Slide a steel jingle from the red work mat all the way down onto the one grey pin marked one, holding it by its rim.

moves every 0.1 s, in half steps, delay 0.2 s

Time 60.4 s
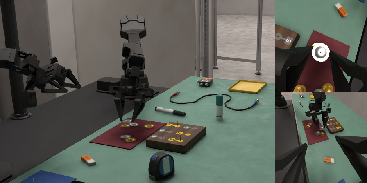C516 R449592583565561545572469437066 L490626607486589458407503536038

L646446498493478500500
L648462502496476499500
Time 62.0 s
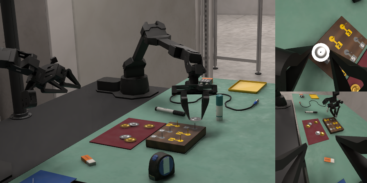C516 R449592583565561545572469437066 L543628609500590455400502504038

hold
hold
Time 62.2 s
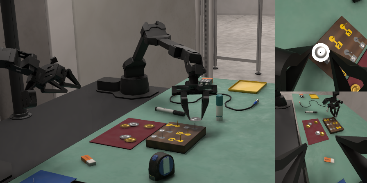C516 R449592583565561545572469437066 L543628609500590455400502504038

hold
L503484500
L499488502
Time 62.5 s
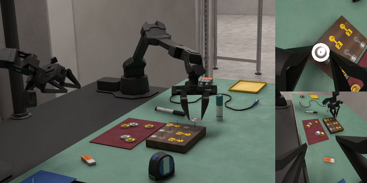C516 R449592583565561545572469437066 L543628609500590456400502504038

L498490503
L499486502
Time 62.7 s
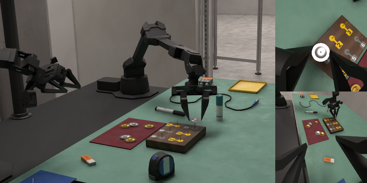C516 R449592583565561545572469437066 L543629609500590456400502504038

L500478500
L500472500
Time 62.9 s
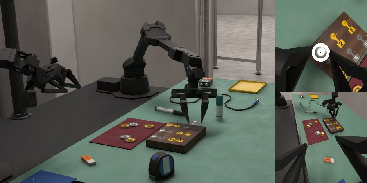C516 R449592583565561545572469437066 L543632610500590456400501504038

L501470498
hold
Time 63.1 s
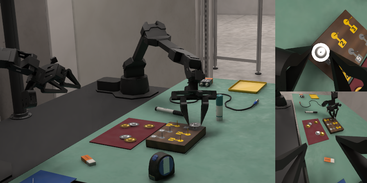C516 R449592583565561545572469437066 L543633610500590456400501504038

L501466496
L501468496
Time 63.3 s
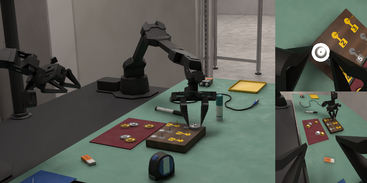C516 R449592583565561545572469437066 L543634610499590456400501504038

hold
L501470496
L501470496
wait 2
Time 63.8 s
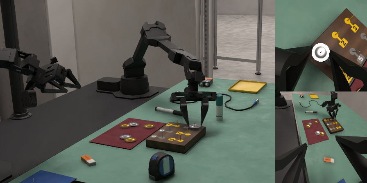C516 R449592583565561545572469437066 L543634610500590456400502504038

L501480496
L501488498496500499500
L501492498
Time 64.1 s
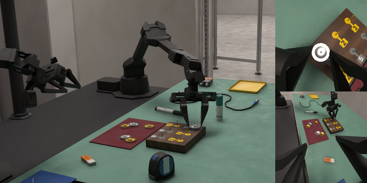C516 R449592583565561545572469437066 L543634610500590456400502504038

L502492497
L502490497
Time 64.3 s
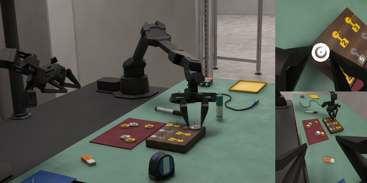C516 R449592583565561545572469437066 L543635610500590456400502504038

hold
hold
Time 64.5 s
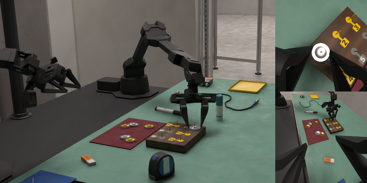C516 R449592583565561545572469437066 L542635610500590455400502504038

L502488497498500499514
hold
hold
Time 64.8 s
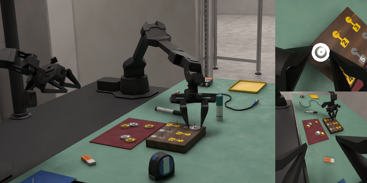C516 R449592583565561545572469437066 L542635610499590455400501504041

hold
L507468497494498498500
L506430495491498496500
L506398499488498496500
L502376511491498496500
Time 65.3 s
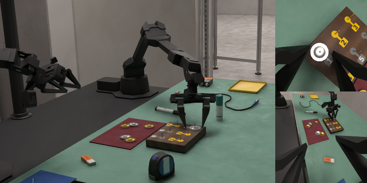C516 R449592583565561545572469437066 L542635610499590456400501504052

L498360523
L496364541
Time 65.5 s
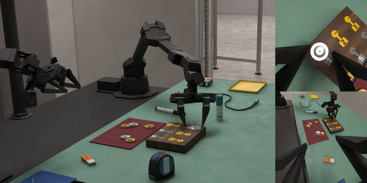C516 R449592583565561545572469437066 L542634610499590456400501504052

L491382550
L489402554
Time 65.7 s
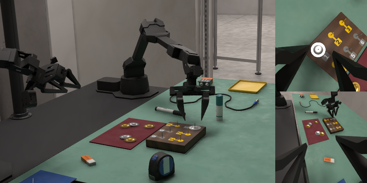C516 R449592583565561545572469437066 L541627611500590455400502504052

L491420545
hold
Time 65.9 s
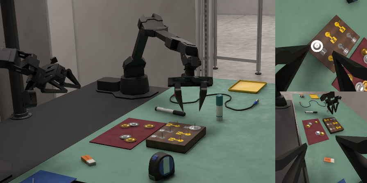C516 R449592583565561545572469437066 L540621615500589455400502504052

L501448513
hold
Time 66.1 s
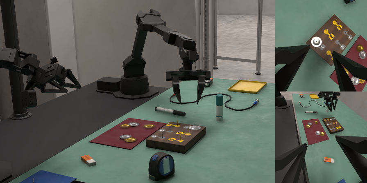C516 R449592583566561545572469437066 L539617620500590455400502504052

hold
hold
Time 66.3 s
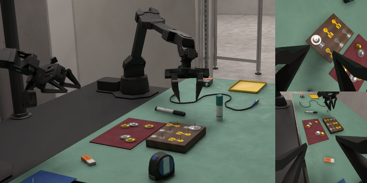C516 R449592583565561545572469437066 L538616621500590456400502504052

hold
hold
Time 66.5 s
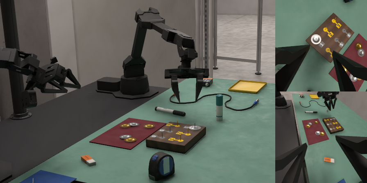C516 R449592583565561545572469437066 L538616621500590456400502504052

hold
hold
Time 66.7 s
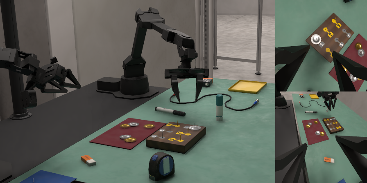C516 R449592583565561545572469437066 L538616621500590456400502504052

hold
hold
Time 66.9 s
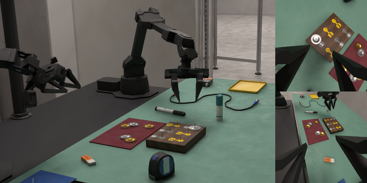C516 R449592583565561545572469437066 L538616621500590456400502504052

hold
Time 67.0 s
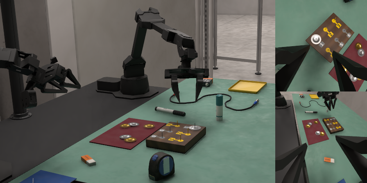C516 R449592583565561545572469437066 L538616621500590456400502504052

hold
hold
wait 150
done
